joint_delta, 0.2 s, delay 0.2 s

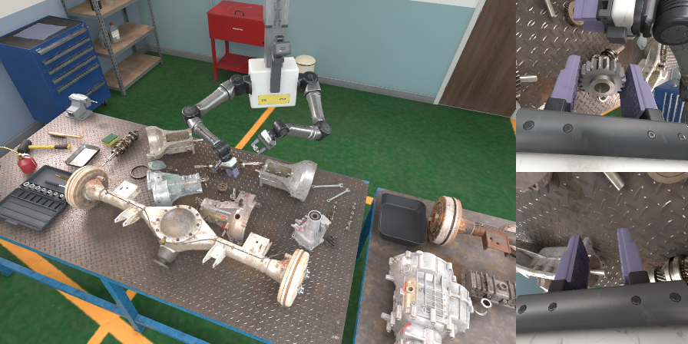R joints 75 56 -83 92 89 -64 77, 588 -304 128, 22 32 -92, -64 -66 -39, 34. L joints 66 6 -59 90 67 -61 51, 545 -167 270, 20 -79 -57, -45 -59 67, 45. Torso joints 267. Base. Camera 1937 -328 1473, -70 9 -70, 11 99 1

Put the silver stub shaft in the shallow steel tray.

R546422425431467375247500 L500500500500500500500491 B500500500
